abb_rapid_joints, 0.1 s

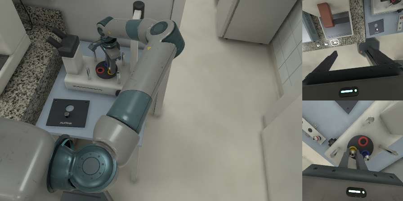R joints 102 20 -123 85 -74 63 107, 670 -116 120, 0 0 -100, 76 65 0, 24. L joints 0 129 29 119 137 -91 40, 378 362 511, 0 0 -100, 0 -100 0, 128. Torso joints 722. Base. Camera -90 -351 1032, 56 1 -83, 14 -99 8
T_ROB_R: MoveAbsJ [102.3,19.6,-123.3,84.7,-74.2,62.5,107.5], vmax, fine, tool0;
T_ROB_R: g_MoveTo 23.8;
T_ROB_L: MoveAbsJ [-0.5,129.4,29.2,118.8,137.2,-91.0,40.2], vmax, fine, tool0;
T_ROB_L: g_MoveTo 128.0;
Set_torso [721.7];
Set_base [0.0,0.0,0.0];

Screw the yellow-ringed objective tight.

T_ROB_R: MoveAbsJ [102.1,19.8,-122.9,84.8,-74.5,62.9,101.9], vmax, fine, tool0;
T_ROB_R: g_MoveTo 0.0;
T_ROB_L: MoveAbsJ [-0.4,129.3,29.2,118.8,137.2,-91.0,40.2], vmax, fine, tool0;
